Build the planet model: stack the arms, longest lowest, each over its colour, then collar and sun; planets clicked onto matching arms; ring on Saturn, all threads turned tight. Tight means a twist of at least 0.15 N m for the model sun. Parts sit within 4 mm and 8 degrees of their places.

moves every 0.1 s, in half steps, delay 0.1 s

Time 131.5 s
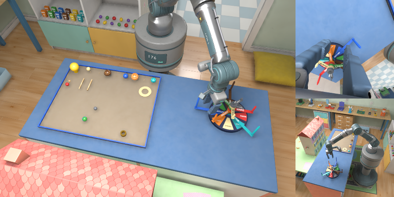C556 R558718386498599510477489597040e532615461

R394530478498554500497
R396530479498552500500
R396530477498552500500
R396532476500554502500
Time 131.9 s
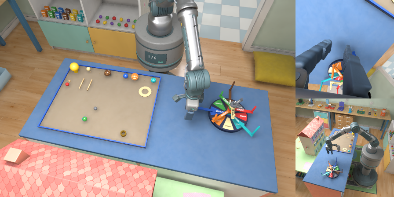C556 R536724381502599510516490598037e521616457

R394530476499554502500
R394530477498554501500
R394530478498554501500
R397530476498554501500
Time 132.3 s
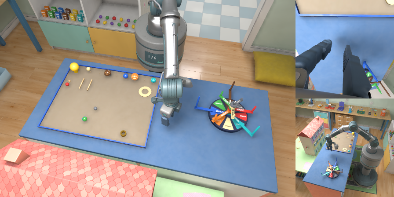C556 R514731376505599509552490585037e510620453

R397532477498552501500
R394530477499552501500
R393530477499554502500
R394530477499554502500
